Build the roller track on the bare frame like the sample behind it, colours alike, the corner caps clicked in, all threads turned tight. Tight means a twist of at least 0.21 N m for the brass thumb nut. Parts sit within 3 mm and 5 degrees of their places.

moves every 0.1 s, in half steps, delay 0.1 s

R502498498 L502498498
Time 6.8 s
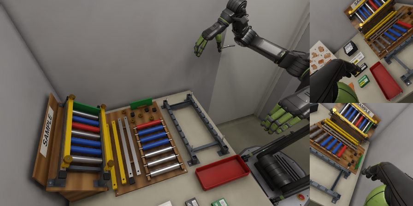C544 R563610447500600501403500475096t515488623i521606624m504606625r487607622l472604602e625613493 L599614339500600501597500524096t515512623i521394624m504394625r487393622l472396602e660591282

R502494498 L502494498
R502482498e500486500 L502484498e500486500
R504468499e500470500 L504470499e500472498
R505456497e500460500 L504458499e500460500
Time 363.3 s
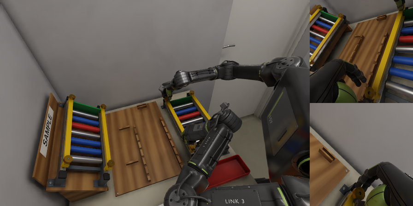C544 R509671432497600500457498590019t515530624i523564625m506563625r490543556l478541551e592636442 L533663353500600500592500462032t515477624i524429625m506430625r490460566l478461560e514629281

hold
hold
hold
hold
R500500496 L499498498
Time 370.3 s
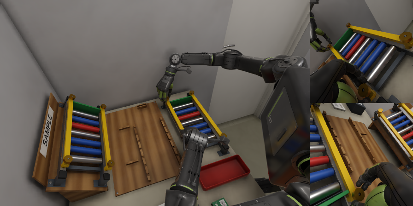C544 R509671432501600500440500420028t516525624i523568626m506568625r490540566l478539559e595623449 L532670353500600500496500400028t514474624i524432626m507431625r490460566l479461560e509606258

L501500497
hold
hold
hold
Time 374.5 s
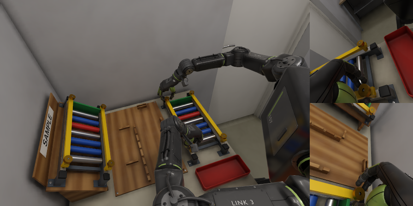C544 R509672432501600501400501492028t514525624i524569626m505567625r490542558l478540553e607622452 L533670353500600499421500438028t514475624i524432626m505432625r490458558l478458554e508605271

R500496500498438501500i499499500r500498506 L501498497503434501500
R499496498500444500500l500500503 L501498497500442500500r500500502l500501502e501450487
R501496497501446502500l500499502e469502494 L503498497500446500500l500500502e499460498
R503496497500446500500r500500502l500500502 L506498498500446500500r500500502e502498488
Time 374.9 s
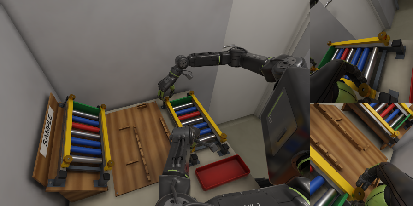C544 R509672432500600500415500447028t515525624i523568626m506568625r490540564l479540557e604622452 L532671353500600500460500408028t515475624i523432626m506432625r490459562l478460558e508595264

R502496499502444499500 L504498498500442500500r500500502
R501498497500452500500l500500501e470504487 L499500498502452499500e503544481
R501498497500476500500 L497496499502474499500r500500502l501501501
hold
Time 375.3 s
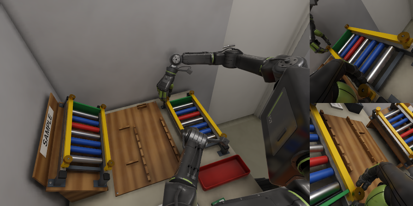C544 R509672433500600499439500421028t515525624i523568626m506568625r490540566l478539559e596622450 L533671353500600501495501400028t515475625i523432626m506432625r490459564l478460559e508599260

Lr500501501
hold
hold
L501500497
L501502497
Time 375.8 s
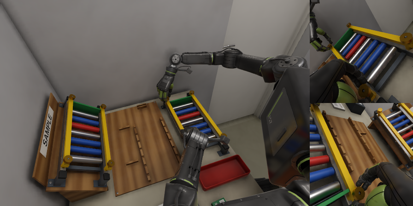C544 R509672433501600500440500420028t515525624i523568626m506568625r490540566l478539559e595622449 L533670354500600500496500400028t515475625i523432626m506432625r490460566l479461560e508600260

hold
hold
hold
R501496497501506502500t500505500i500494500m500496501 L503498497501508502500t500494500i500506500m500505500
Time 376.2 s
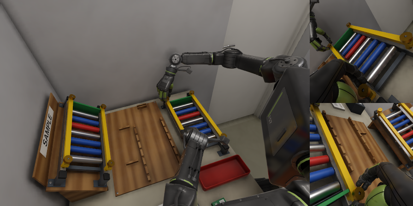C544 R509672433501600500440500420028t515525624i523568626m506568625r490540566l478539559e595622449 L533671354500600500496500400028t515475625i523432626m506432625r490460566l479461560e508600260

R500496496501516502500 L503498497501518502500
R503496497500532500500i500494500m500496500 L503498497500534500500i500507500m500505500
R503498497500546500500t500501500i500498500m500499500 L501498497500548500500t500493498i500505498m500502499e498448529
R504498498500552500500t502515496i499492497m500493497r500501499l501500499e518496507 L500498500500552500500t502479493i498512496m499509496r500499498l500500498e498484520
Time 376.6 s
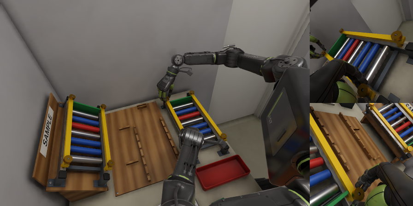C544 R509671432500600500427500432022t514527625i524564626m506565626r490540566l478539559e599622450 L533671353500600500477500403022t515472625i524435626m506436626r490460566l479461560e508597261

R502498499500554500500t504529489i498485494m500487494r500500497l501500497 L500498500500556500500t503466486i497518493m499515493r500500497e498540505
R501498497500562500500t505533485i497481492m499484492 L501498497500566500500t504463483i497520492m499515492l501500497
R503496497500570500500t505528489i497484494m499487494r500500497l501500497 L503496497500574500500t504463483i497521492m500514493r500500497
R501496497500576500500t505525491i497485495m499489495r500500497l501501498 L504496498500580500500r500500497l501499497
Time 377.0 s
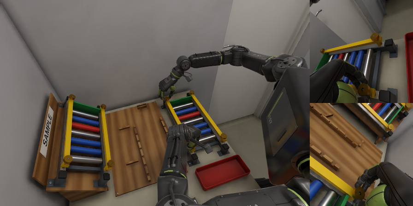C544 R509672432501600500404501470017t514530624i525563625m506563625r490540563l479539557e605621452 L533671353499600500436499423018t515469624i524436626m506438624r491460563l479461557e508600265

R501496497500580500500t505528489i496483494m500487494l501501498 L504496498502584499500t504465484i496520492e500530561
R500496496501584502500t505532486i496482493m500486493r500500497l500500498 L503496497502588499500t503470487i497518493m499512495r499500497l500500498
R500496496501590502500t505534485i496480492m500485493l500500498 L503496497500594500500t502476491i498515495m499509497l500500498e505506583
R501496497500596500500t505533485r500501497l500500498 L503496497500600500500t502480493i499513496m499507497r500499497l500500498
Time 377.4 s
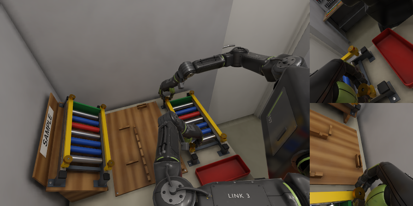C544 R509672432500600500405500531018t515531624i524563625m505563624r490540560l479540554e606622452 L533671354500600500403500477018t515469624i524436626m506438624r490460560l479461555e508607276

R499496498500600500500l500501498 L503496497500602500500t502481493i498512496m500506497l500499498
R499496498500596500500t505531486i496481493 L503496497501600502500t502479493i497513496m500507497r500499498l500499498e519492590
R501496497500584500500m501486494r499501499 L501496497499586503500t502477491i497514495m500508496r499499499
R501496497502566499500 L501496497499566503500t503470488i497517494m500511495r499499499l500499499
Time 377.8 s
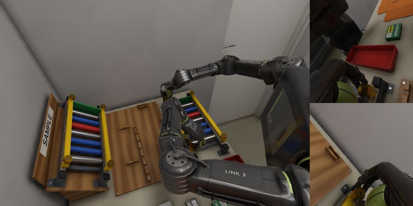C544 R509672432500600500448500586017t515531624i524563625m505563624r491541557l479541552e593630445 L533671354500600501413500549019t515470624i524436626m506438624r490459557l479460552e511607295

R501496497502536499500t505530487i498481493m500487494r499501499l500501499 L501496497501536502500t503468487i498519493m500512495r500498499
Rt505530488r500501499 Lt504466485i497520492m499514494l500499499
R501496497499502498500t504525490i498484494m499489495
R501496497t503519494i497488496m500492497r500501499 Lt504467486m499513494
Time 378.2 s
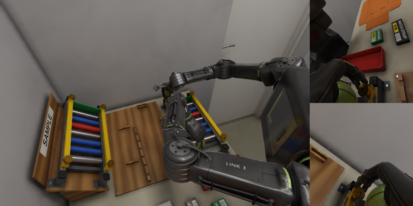C544 R509671432500600500469499595017t515531624i525563626m505563625r490542556l478542551e586633441 L533671354500600501426500568018t515469624i524436626m506438624r490457556l478458551e513606302

Rr500501499 Lt504469486i497519493
Lt504470487i498518493m501512494
Ri497488496 L501496497500500500500
L501494497t504472488m500511495
R503494497t504522492i497486495m501491496 L501492497t504472489i497517494
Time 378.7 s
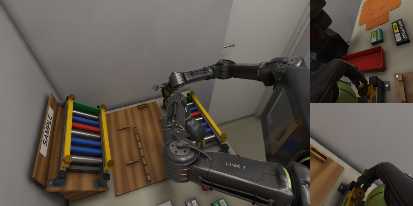C544 R509671432500600500470500595018t514530624i525563626m505563625r490543556l478542551e586633440 L533671354500600500426500568018t514469624i524436626m506437624r490457556l478458551e513606302

Rt504523491 Lt503480493i498513496m500507497
Rt504524491i497485495m500490496 Lt503478492i498514495m500508496
Rt505528489i496483494m499488495 Lt504475491i498516495m500510496
Rt504525490i497484494m500489495 L503494497t504474490i497517494m500511495
R501494497500496500500t502512496i498492497m500495498 L503494497500496500500t502487496i498508498m500505498
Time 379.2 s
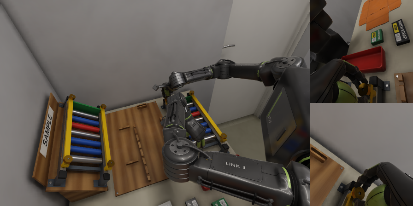C544 R509671432500600500470500595018t515530624i524564626m506563625r490543556l478542551e586633441 L533671354500600500426500568018t515469624i525436626m506437625r490457556l478458551e513606302

R501494497500488500500t499500500i501500500m501500500 L501494497500488500500t500501500i500499500m500499500
R501494497501462502500t499498500i500503500m500503500 L500494496500460500500t500502500i500497500m500497500e491500475
R501496497501428502500t499496500i500504500m500504500 L502496495501424502500t500504500i500496500m500496500
R501498497500408500500m500503500 L500498496501404502500i500496500e480506424
